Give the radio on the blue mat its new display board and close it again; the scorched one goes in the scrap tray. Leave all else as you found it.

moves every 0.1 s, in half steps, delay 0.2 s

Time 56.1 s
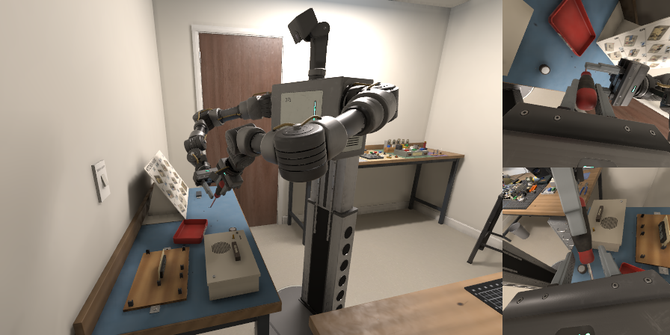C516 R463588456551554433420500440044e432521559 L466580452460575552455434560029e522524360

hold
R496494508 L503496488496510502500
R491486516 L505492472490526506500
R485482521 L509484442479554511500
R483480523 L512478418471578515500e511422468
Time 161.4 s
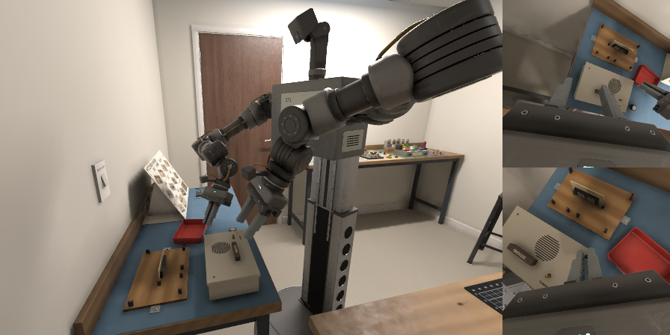C516 R455605433467581452418500557008e440550514 L491575371449586498467483593052e564485332

R466506629502530498500e466430553
R466506631502530498500e479454567
R464506629502528500500e492474584
R466508629502528500500
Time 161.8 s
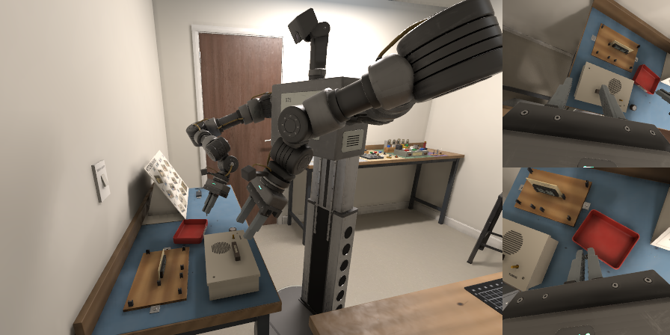C516 R448606458459582459430500571008e431535525 L491575371449586498467483593052e564485332

R468510631502528500500
R468512629500528500500
R470516627500528500500
R470518629500528500500
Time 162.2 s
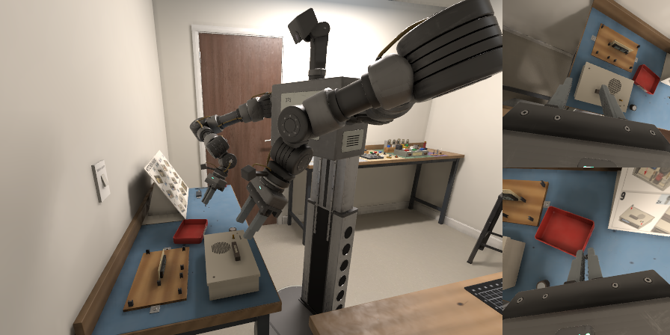C516 R441608486452582470447500584008e433532553 L491575371449586498467483593052e564485332

R470516627500526500500
R466514627500526502500
R466512623498526502500
R466516623498528502500
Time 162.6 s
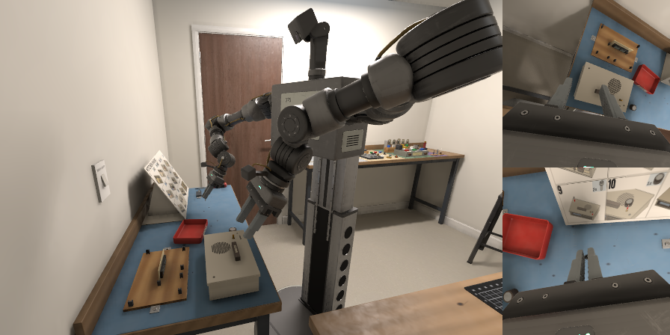C516 R435612511447583480464499593008e449529587 L491575371449586498467483593052e564485332

R466518625500528502500
R468520623500526502500
R471518615500524500500
R475516607500524500500
